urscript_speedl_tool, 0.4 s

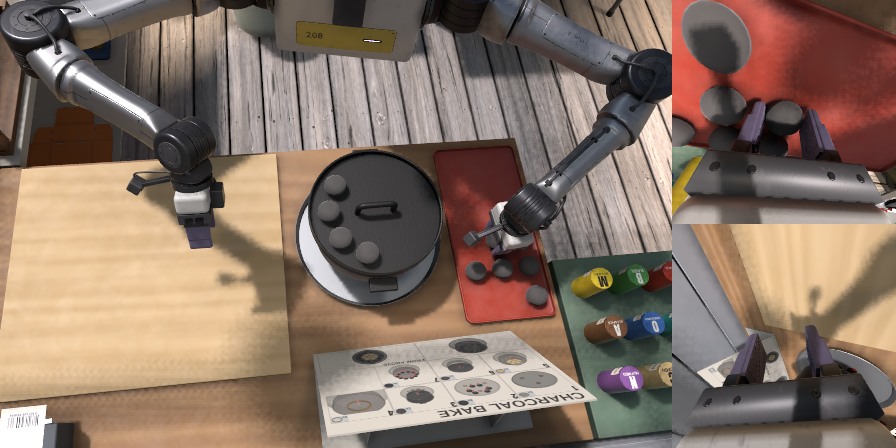R -187 876 327, 5 85 -53, -8 53 84, 50. L 424 1045 387, 0 100 0, -19 0 98, 45. Base. Camera 1075, 6 93 37, 100 -6 0

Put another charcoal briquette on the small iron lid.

speedl(in_tool([0.000, 0.000, 0.000, 0.00, 0.00, 0.00]), a=5) # right
rq_move(120) # right
speedl(in_tool([0.002, 0.001, -0.012, 0.00, 0.00, 0.00]), a=5) # left
rq_move(171) # left
set_base([0.000, 0.000, 0.000])
